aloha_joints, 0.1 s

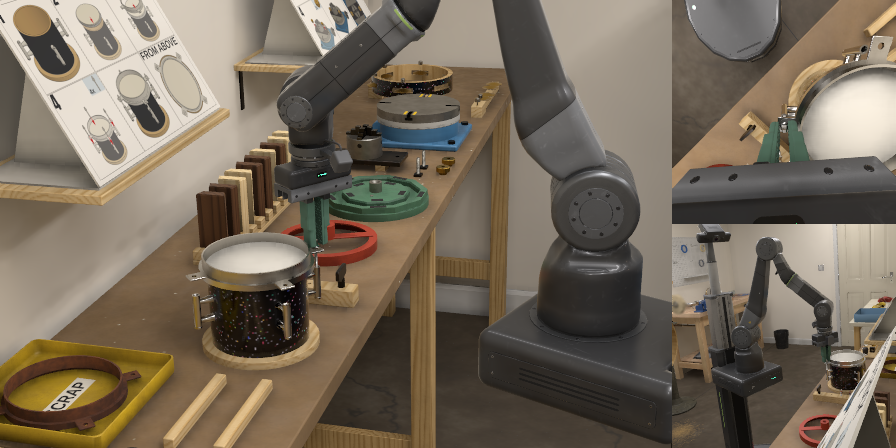R joints -29 29 101 0 49 -135, 448 144 993, 0 0 -100, 27 96 0, 10. Torso joints 509. Base. Camera -594 1350 1618, 60 -72 -36, -78 -63 -3
[-0.513, 0.511, 1.767, 0.000, 0.864, -2.357, 0.09, 0.509, 0.000, 0.000, 0.000]

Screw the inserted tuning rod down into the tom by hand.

[-0.515, 0.510, 1.766, 0.001, 0.866, -2.357, 0.00, 0.509, 0.000, 0.000, 0.000]
